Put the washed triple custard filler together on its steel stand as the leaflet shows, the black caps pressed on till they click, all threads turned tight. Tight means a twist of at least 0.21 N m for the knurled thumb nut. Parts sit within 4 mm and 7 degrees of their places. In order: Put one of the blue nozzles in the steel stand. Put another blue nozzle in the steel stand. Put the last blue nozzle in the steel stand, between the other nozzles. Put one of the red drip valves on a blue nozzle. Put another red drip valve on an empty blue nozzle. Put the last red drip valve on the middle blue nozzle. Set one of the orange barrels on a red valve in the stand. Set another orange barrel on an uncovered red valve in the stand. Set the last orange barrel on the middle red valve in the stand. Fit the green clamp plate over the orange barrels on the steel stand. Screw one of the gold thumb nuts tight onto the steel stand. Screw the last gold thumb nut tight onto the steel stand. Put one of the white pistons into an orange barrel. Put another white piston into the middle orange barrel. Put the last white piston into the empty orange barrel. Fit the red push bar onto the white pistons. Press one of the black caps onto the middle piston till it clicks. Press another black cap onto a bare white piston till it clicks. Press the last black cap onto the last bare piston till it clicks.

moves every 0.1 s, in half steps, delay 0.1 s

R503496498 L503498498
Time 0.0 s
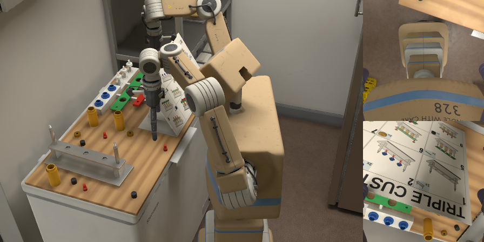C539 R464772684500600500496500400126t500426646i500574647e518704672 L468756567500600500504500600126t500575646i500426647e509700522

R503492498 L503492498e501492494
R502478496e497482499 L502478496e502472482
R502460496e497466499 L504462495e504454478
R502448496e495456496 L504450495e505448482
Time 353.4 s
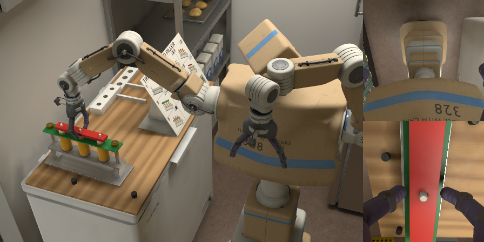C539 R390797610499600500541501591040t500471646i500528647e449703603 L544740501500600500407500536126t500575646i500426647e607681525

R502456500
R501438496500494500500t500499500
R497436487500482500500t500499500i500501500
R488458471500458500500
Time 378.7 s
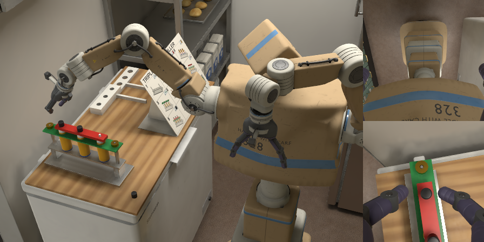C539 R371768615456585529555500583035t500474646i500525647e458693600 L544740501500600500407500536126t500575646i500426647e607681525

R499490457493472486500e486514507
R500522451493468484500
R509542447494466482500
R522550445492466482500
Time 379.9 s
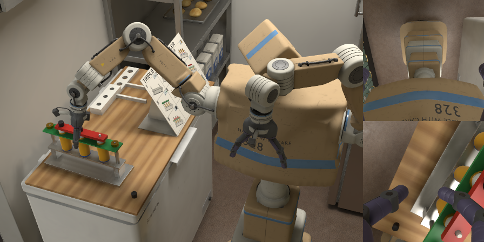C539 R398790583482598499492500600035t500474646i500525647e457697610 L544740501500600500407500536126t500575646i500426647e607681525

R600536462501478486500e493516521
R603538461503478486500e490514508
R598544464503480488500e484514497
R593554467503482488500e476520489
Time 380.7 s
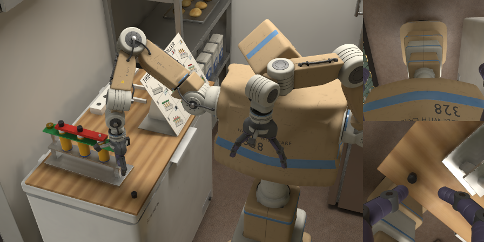C539 R436814568498600500464499593035t500474646i500525647e446709607 L544740501500600500407500536126t500575646i500426647e607681525

R528576492
R515556497
R506526501498500500500
hold
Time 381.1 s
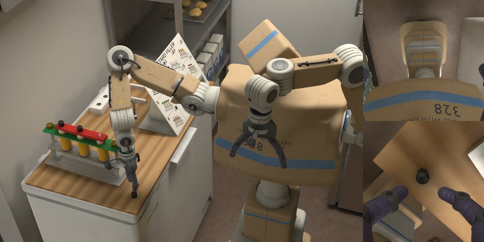C539 R440829566500600501461499592035t500474646i500525647e440719604 L544740501500600500407500536126t500575646i500426647e607681525

hold
R504498501
hold
hold
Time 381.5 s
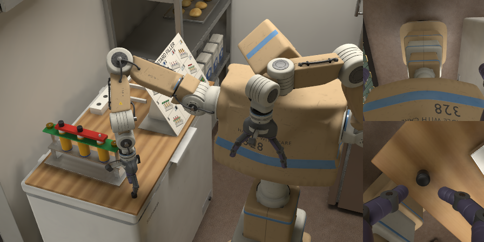C539 R440829566500600500461500592035t500474646i500525647e440720604 L544740501500600500407500536126t500575646i500426647e607681525

R502508500
R502520500
R502532500
R502538502
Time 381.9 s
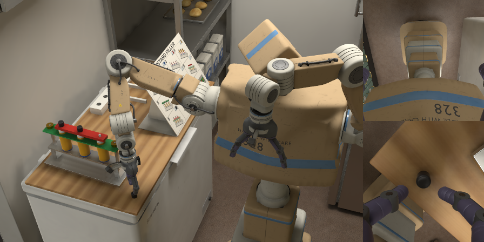C539 R440833566500600500461500592035t500474646i500525647e438724604 L544740501500600500407500536126t500575646i500426647e607681525

R502534502
R503524503
R504512501
hold
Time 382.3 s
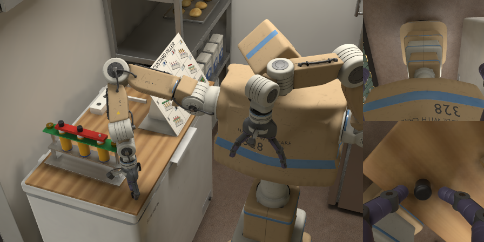C539 R440840567500600500461500592035t500474646i500525647e436730604 L544740501500600500407500536126t500575646i500426647e607681525

hold
hold
Rt500505500i500495500
hold
Rt500505500i500495500
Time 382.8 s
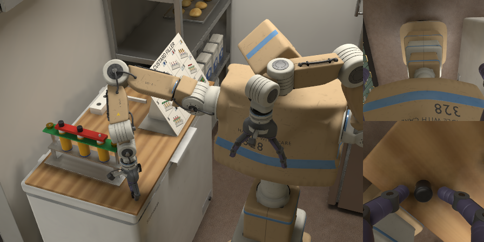C539 R440840566500600500461500592028t500477646i500522647e436730604 L544740501500600500407500536126t500575646i500426647e607681525

Rt500505500i500494500
Rt500505500i500495500
Rt500505500i500494500
R502498502t500503500i500497500
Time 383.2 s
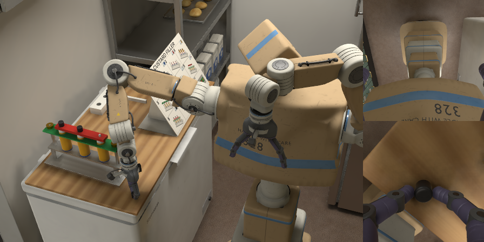C539 R440840566500600500461500592018t500482647i500517647e436730604 L544740501500600500407500536126t500575646i500426647e607681525

Rt500512495i500481492
Rt500525487i500465479
Rt500534479i500454467
Rt500532480
Rt500532481
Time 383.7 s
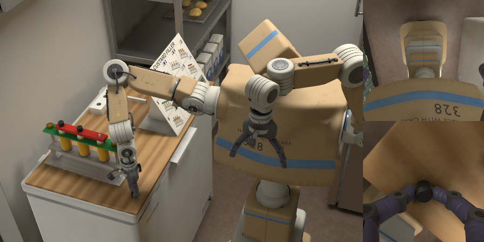C539 R440840567500600500461500592014t500485645i500515646e436730604 L544740501500600500407500536126t500575646i500426647e607681525

R504496501
hold
hold
R502480500
R502458500
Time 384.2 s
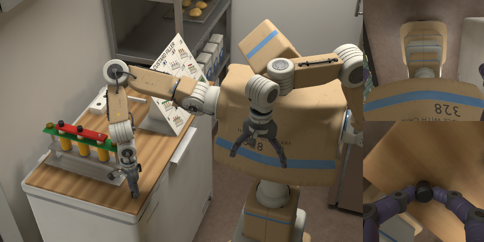C539 R440839567500600500461500592014t500485645i500515646e436729604 L544740501500600500407500536126t500575646i500426647e607681525

R502434502500502500500
R501418504500504500500
R497408505500510500500
R492406508500518500500
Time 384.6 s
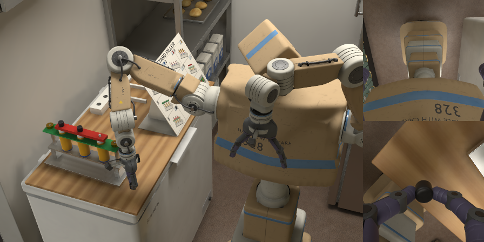C539 R440824567500600500464500593014t500485645i500515646e443714606 L544740501500600500407500536126t500575646i500426647e607681525

R484406515500530500500
R477408522500544500500
R465418531500564498500
R455432539500580498500
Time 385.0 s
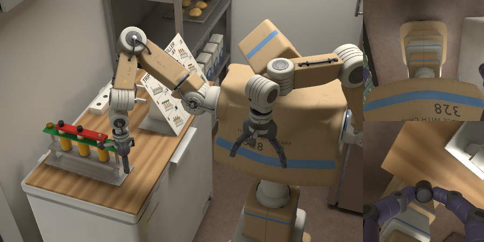C539 R434805571499600500495500600014t500485645i500515646e454702612 L544740501500600500407500536126t500575646i500426647e607681525

R451448545500590498500
R451458547500594500500
R453462549502596500500
R457462548502596500500
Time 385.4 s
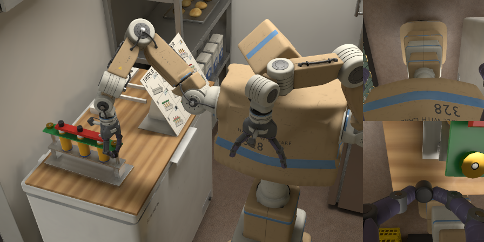C539 R424796581500600500558500581014t500485645i500515646e458700617 L544740501500600500407500536126t500575646i500426647e607681525

R457462548502596500500
R459462548502596500500
R461464547500592500500
R464466543500588502500
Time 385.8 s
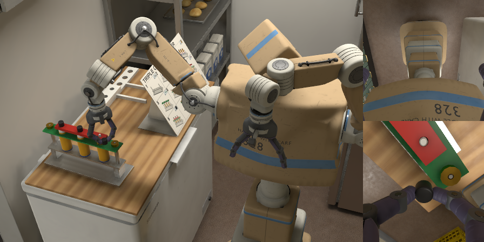C539 R415789590500600500597500526014t500485645i500515646e460700619 L544740501500600500407500536126t500575646i500426647e607681525

R472472535502570500500
R484480525502546500500
R493488513502524500500
hold
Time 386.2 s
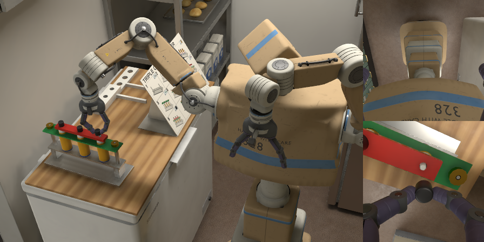C539 R410785596500600500599500488014t500485645i500515646e459700619 L544740501500600500407500536126t500575646i500426647e607681525

hold
hold
R505504513
R507510524
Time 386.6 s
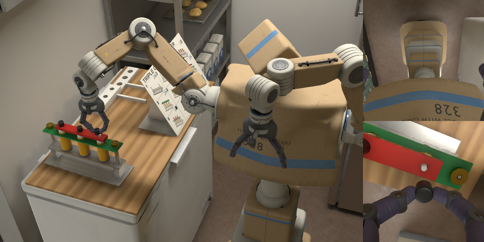C539 R410785597500600500599500487014t500485645i500515646e459700619 L544740501500600500407500536126t500575646i500426647e607681525

R507516526
R506516520
R504510511
hold
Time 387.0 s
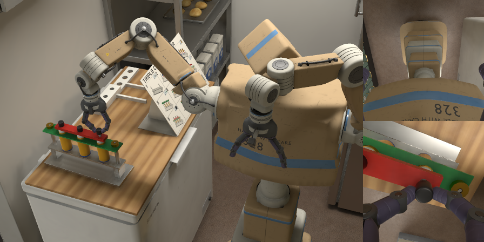C539 R410789601500600500599500488014t500485645i500515646e460702622 L544740501500600500407500536126t500575646i500426647e607681525

hold
hold
R504504501
R504512501
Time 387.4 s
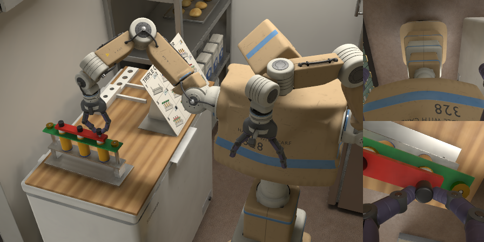C539 R410789601500600500599500488014t500485645i500515646e460702622 L544740501500600500407500536126t500575646i500426647e607681525

R504518501
R502518500
R502516500
R504518501
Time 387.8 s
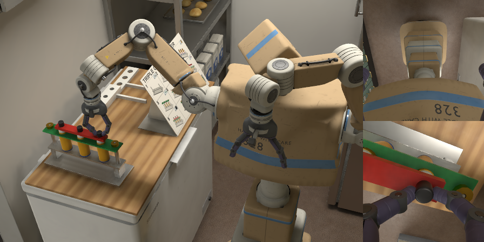C539 R410792600500600500599500488014t500485645i500516646e458704623 L545740501500600500407500536126t500575646i500426647e607681525

hold
hold
R502506502
R502498502
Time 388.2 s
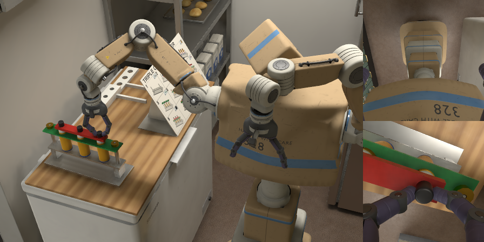C539 R410792601500600500599500488014t500485645i500516646e458704623 L544740501500600500407500536126t500575646i500426647e606681525

R504492501
R504488501
R504488501
hold
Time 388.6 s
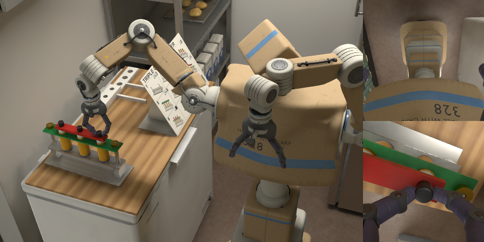C539 R410792601501600500599500488014t500485645i500515646e459703622 L544740501500600500407500536126t500575646i500426647e607681525

hold
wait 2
R504500501
R504506501
R504506501
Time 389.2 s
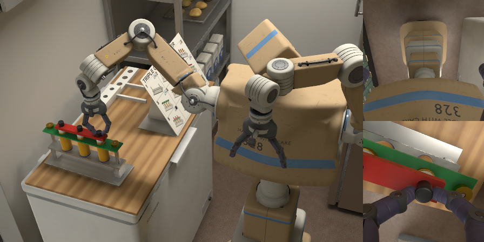C539 R410792601500600500599500488014t500485645i500515646e459704623 L544740501500600500407500536126t500575646i500426647e607681525

hold
hold
Rt500517492i500474488
Rt500499500i500499500
Rt500498500i500502500
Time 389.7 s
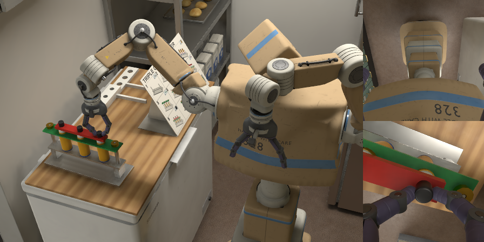C539 R410792600500600500599500488015t500484645i500516646e458704623 L544740501500600500407500536126t500575646i500426647e607681525

Rt500496500i500504500
Rt500495500i500506500
Rt500494500i500506500
Rt500496501
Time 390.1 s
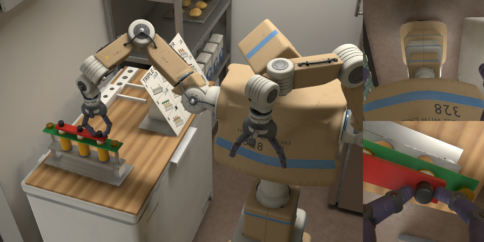C539 R410793601500600500599500488027t500478645i500522646e458704623 L544740501500600500407500536126t500575646i500426647e607681525

Ri500501501
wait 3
Ri500500499
hold
R504488501t500490500i500511499
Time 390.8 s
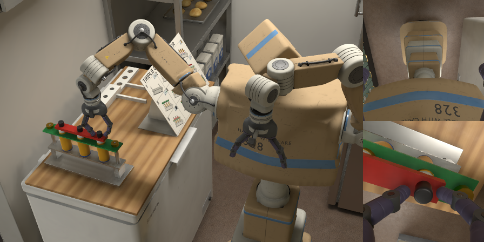C539 R410793601500600500599500488030t500476646i500523646e458704623 L544740501500600500407500536126t500575646i500426647e607681525

R504472501i500511500
R500452502i500509500
R495438505502500500500
R479432512511500498500
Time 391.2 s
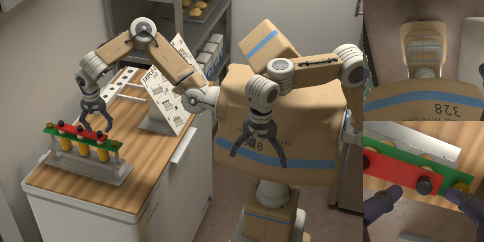C539 R409784601500600501599500488050t500466646i500533646e461700620 L544740501500600500407500536126t500575646i500426647e607681525

R455434521521500496500
R437440527528500496500
R430446530531500497500
R437454527529500498500
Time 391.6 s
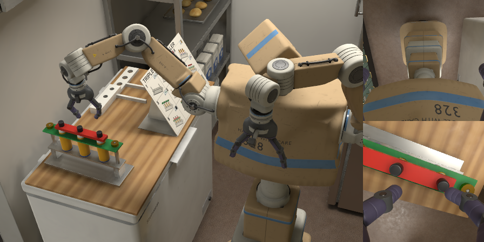C539 R398772606503598518599499488050t500466646i500533646e453697597 L544740501500600500407500536126t500575646i500426647e607681525

R454466523523500499500
R476478515514500501500
R492488510
hold
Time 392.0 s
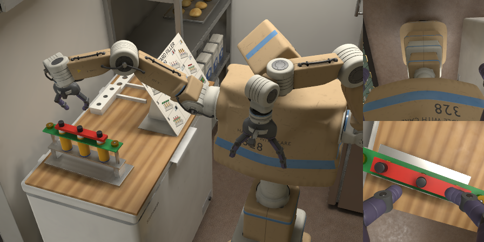C539 R390767609504596529599500487050t500466646i500533646e448702584 L544740501500600500407500536126t500575646i500426647e607681525

hold
hold
R501490488504500499500
R499480477509500498500
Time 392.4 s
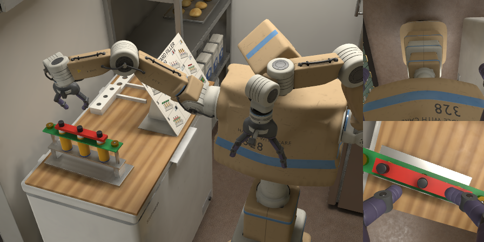C539 R390767609504595530599500488050t500466646i500533646e448702582 L544740501500600500407500536126t500575646i500426647e607681525

R496470464515500499500
R494466460516500499500
R496470462515500499500
R498476471513500499500
